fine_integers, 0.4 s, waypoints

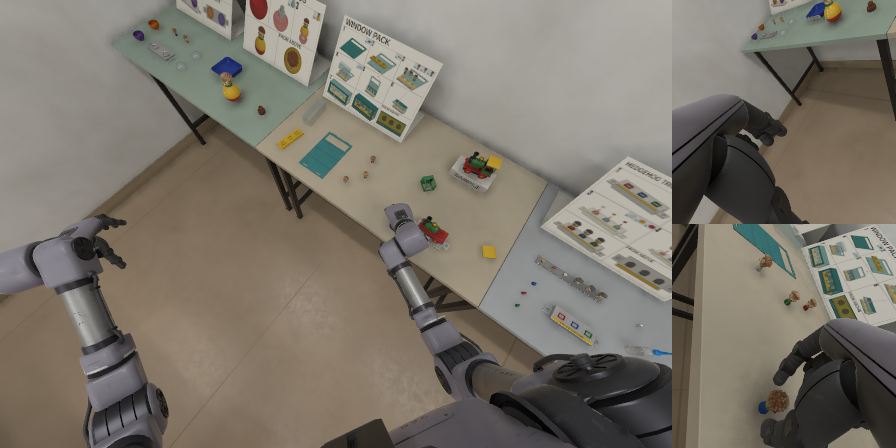R 456 -334 29, 7 -23 -97, 99 -10 10, 20, tips 15 22 124, 23 71 125, 5 44 74, -11 40 66, -27 38 59. L 593 425 250, 0 0 -100, -100 0 0, 96, tips 15 12 123, 26 -105 124, 5 -106 125, -16 -106 122, -40 -102 103. Base. Camera 212 -20 882, 34 -13 -93, -36 -93 0
45554,-33353,2868,21730,19384,-1471,1991,1495,2234,12413,2263,7098,12542,500,4352,7434,-1130,3998,6594,-2712,3795,5949,59264,42458,25020,-22213,22214,2,9600,1502,1200,12308,2592,-10545,12443,500,-10621,12530,-1612,-10634,12168,-3973,-10203,10318,0,0,0

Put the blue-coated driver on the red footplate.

45512,-33349,2847,21732,19388,-1476,1272,1500,2756,12414,2250,6566,12544,500,4361,7410,-1132,3997,6603,-2740,3786,5886,59246,42452,25005,-22217,22219,2,9600,1500,1195,12310,2592,-10540,12445,500,-10616,12531,-1612,-10633,12168,-3972,-10201,10319,4,1,0
